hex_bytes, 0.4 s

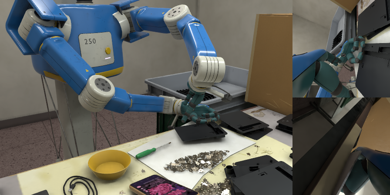R 224 376 819, 19 -3 -98, 97 -12 19, 5, tips 18 32 106, 18 62 108, 6 43 74. L 138 332 813, -36 91 18, -26 9 -96, 96, tips 15 12 123, 21 -104 125, 4 -106 125. Base. Camera 1155, 0 33 94, 100 0 0

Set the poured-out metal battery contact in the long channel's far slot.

800800800800800800EF87F97F38018008008008008008008B57A26F599D9A3963000800800800800800800800800800800800800
